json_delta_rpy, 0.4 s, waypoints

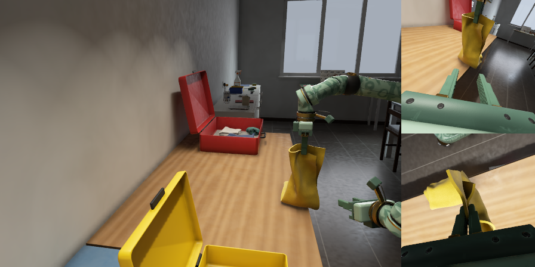R 566 -93 237, -1 3 -100, 14 99 3, 5. L 469 182 167, 34 -91 -25, -94 -35 0, 39. Base. Camera 772 1115 621, 15 -95 -26, -99 -16 -1

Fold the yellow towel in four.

{"right": {"position": {"x": 1.8, "y": 18.1, "z": 3.2}, "rotation": {"roll": -2.8, "pitch": 0.3, "yaw": 0.5}, "grip": 0.03}, "left": {"position": {"x": -0.1, "y": -0.2, "z": 0.0}}}
